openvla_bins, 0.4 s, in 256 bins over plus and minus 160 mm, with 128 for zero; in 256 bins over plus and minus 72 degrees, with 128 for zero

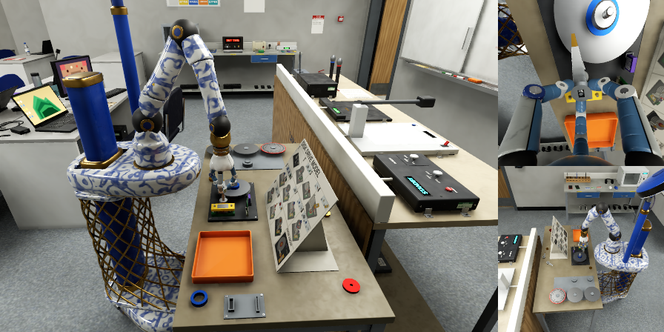R -101 84 1143, 0 88 47, 82 27 -50, 26, tips 0 -21 146, 18 10 146, -19 11 146. Base. Camera 1512, 0 -88 -47

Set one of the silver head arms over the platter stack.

128 132 131 128 128 128 21 128 128 128 128 128 128 128 128 128 128 128 128
